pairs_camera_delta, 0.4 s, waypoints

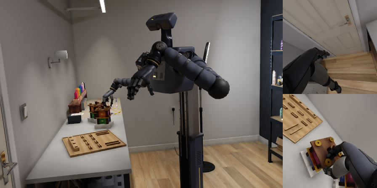R -287 99 2308, 5 99 15, -88 11 -46, 30, tips 14 24 124, 24 69 126, 6 69 125, -10 40 66, -22 39 60. L -1 4 1178, 6 99 16, 84 -14 52, 96, tips 15 12 123, 21 -106 124, 4 -106 125, -13 -107 122, -28 -104 102. Base. Camera 625, -6 -99 -16

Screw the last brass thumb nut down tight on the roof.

R: position x=+0 y=+0 z=+0 rotation rx=+0.0 ry=+0.1 rz=+0.0 grip=-10 thumb thumb_x=+1 thumb_y=+5 thumb_z=+0 index index_x=+0 index_y=-6 index_z=+0 middle middle_x=+0 middle_y=-4 middle_z=+0 ring ring_x=+0 ring_y=+0 ring_z=+0 little little_x=+0 little_y=+0 little_z=-1 | L: position x=+0 y=+0 z=+0
